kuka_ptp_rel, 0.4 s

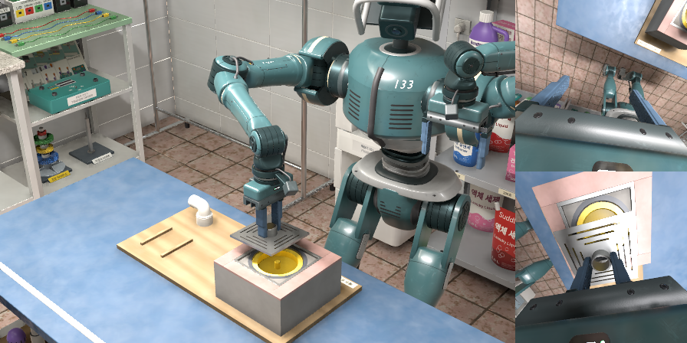R joints 103 15 -105 76 -76 79 -24, 530 -42 170, 4 3 -100, 99 -13 4, 33. L joints -5 128 33 120 -45 90 -137, 314 274 351, 0 0 -100, 0 -100 0, 110. Torso joints 411. Base. Camera 1670 795 1090, -70 -53 -48, -59 80 -2

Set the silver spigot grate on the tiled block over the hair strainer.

R: PTP_REL {A1 -3.13, A2 -6.21, A3 -0.50, A4 -7.99, A5 -0.62, A6 -1.29, A7 -1.55}
R: GRIP(0.0)
L: PTP_REL {A1 0.03, A2 -0.05, A3 -0.03, A4 0.06, A5 -0.03, A6 -0.01, A7 0.02}
